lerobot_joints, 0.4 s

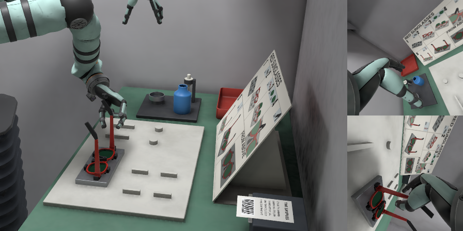R joints 112 21 -121 99 126 -129 148, 448 -160 924, -23 -76 -60, 94 -34 7, 15, tips 13 20 104, 13 58 105, 6 37 61. L joints 108 43 -67 90 106 -108 104, 558 35 1156, 0 0 -100, -100 0 0, 81, tips 13 10 103, 18 -89 104, 3 -90 105. Torso joints 245. Base. Camera 370 -1304 1472, 19 89 -41, 98 -20 3
{"right_j1.pos": 112.4, "right_j2.pos": 20.8, "right_j3.pos": -120.6, "right_j4.pos": 99.4, "right_j5.pos": 126.0, "right_j6.pos": -129.1, "right_j7.pos": 147.6, "right_grip.pos": 18, "right_thumb_x.pos": 12.6, "right_thumb_y.pos": 20.5, "right_thumb_z.pos": 104.2, "right_index_x.pos": 13.0, "right_index_y.pos": 58.4, "right_index_z.pos": 105.4, "right_middle_x.pos": 5.6, "right_middle_y.pos": 37.0, "right_middle_z.pos": 60.7, "left_j1.pos": 107.7, "left_j2.pos": 42.9, "left_j3.pos": -67.3, "left_j4.pos": 90.1, "left_j5.pos": 105.5, "left_j6.pos": -107.5, "left_j7.pos": 104.3, "left_grip.pos": 100, "left_thumb_x.pos": 12.7, "left_thumb_y.pos": 10.3, "left_thumb_z.pos": 103.3, "left_index_x.pos": 17.8, "left_index_y.pos": -89.1, "left_index_z.pos": 104.3, "left_middle_x.pos": 3.5, "left_middle_y.pos": -89.5, "left_middle_z.pos": 105.2, "t1.pos": 245.0, "forward.pos": 0.0, "left.pos": 0.0, "turn_left.pos": 0.0}

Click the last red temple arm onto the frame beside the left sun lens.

{"right_j1.pos": 114.4, "right_j2.pos": 18.7, "right_j3.pos": -119.5, "right_j4.pos": 96.5, "right_j5.pos": 128.8, "right_j6.pos": -129.8, "right_j7.pos": 145.7, "right_grip.pos": 18, "right_thumb_x.pos": 12.2, "right_thumb_y.pos": 19.8, "right_thumb_z.pos": 104.2, "right_index_x.pos": 12.2, "right_index_y.pos": 59.1, "right_index_z.pos": 105.3, "right_middle_x.pos": 5.6, "right_middle_y.pos": 37.0, "right_middle_z.pos": 62.2, "left_j1.pos": 107.7, "left_j2.pos": 42.9, "left_j3.pos": -67.3, "left_j4.pos": 90.1, "left_j5.pos": 105.5, "left_j6.pos": -107.5, "left_j7.pos": 104.3, "left_grip.pos": 100, "left_thumb_x.pos": 12.7, "left_thumb_y.pos": 10.3, "left_thumb_z.pos": 103.3, "left_index_x.pos": 17.8, "left_index_y.pos": -89.1, "left_index_z.pos": 104.3, "left_middle_x.pos": 3.5, "left_middle_y.pos": -89.5, "left_middle_z.pos": 105.2, "t1.pos": 245.0, "forward.pos": 0.0, "left.pos": -0.1, "turn_left.pos": 0.0}
